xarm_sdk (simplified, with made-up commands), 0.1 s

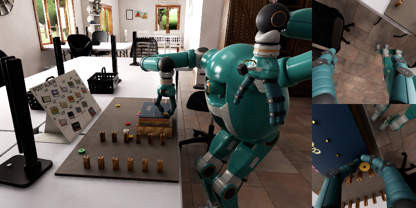R 393 -32 867, -2 0 -100, -70 72 2, 6, tips 0 -14 143, 12 1 142, -12 18 148. L 319 423 1054, 0 0 -100, 0 -100 0, 126, tips 0 75 145, 12 -74 147, -12 -74 147. Base. Camera 776 847 1275, -33 -88 -35, -94 35 1
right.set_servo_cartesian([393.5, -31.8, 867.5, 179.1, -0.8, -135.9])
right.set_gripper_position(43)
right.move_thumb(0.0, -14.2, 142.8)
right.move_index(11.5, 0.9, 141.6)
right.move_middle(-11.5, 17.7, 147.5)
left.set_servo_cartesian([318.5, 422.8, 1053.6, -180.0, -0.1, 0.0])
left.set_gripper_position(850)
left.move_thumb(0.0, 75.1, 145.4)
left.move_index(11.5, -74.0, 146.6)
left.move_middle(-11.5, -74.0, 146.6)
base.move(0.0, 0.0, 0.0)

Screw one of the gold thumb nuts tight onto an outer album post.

right.set_servo_cartesian([396.3, -29.4, 867.4, 179.5, -0.2, -136.8])
right.set_gripper_position(0)
right.move_thumb(0.0, 9.3, 130.0)
right.move_index(11.5, -8.2, 135.6)
right.move_middle(-11.5, -18.4, 127.5)
left.set_servo_cartesian([319.4, 423.5, 1053.0, -180.0, 0.0, 0.0])
base.move(-0.1, -0.1, 0.0)
